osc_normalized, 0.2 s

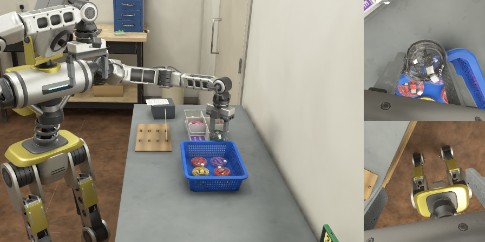R 278 22 419, 0 0 -100, 0 -100 0, 110. L 421 543 109, 0 0 -100, 100 8 0, 52. Base. Camera 1290 -627 805, -62 67 -41, 72 69 4

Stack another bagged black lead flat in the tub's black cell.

[0.000, 0.000, 0.000, 0.000, 0.000, 0.000, -1.00, -0.210, 0.211, -0.002, 0.000, 0.000, 0.000, 0.06, 0.000, 0.000, 0.000]
